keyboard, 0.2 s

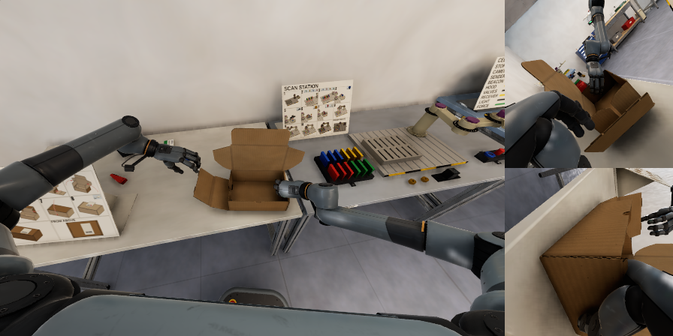R 143 629 417, 4 72 69, -100 0 5, 4, tips 18 41 122, 25 60 122, 6 61 123, -14 61 120. L -259 524 437, 31 94 10, -95 31 4, 58, tips 17 -9 124, 27 -82 125, 6 -84 125, -16 -85 121. Base. Head 4 50. Camera 665, 0 76 65, 100 0 0

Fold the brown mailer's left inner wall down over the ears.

R> x4 L> a17 f29 w1 l4 thumb 0 3 -1 index 1 -6 -1 middle 0 -3 0
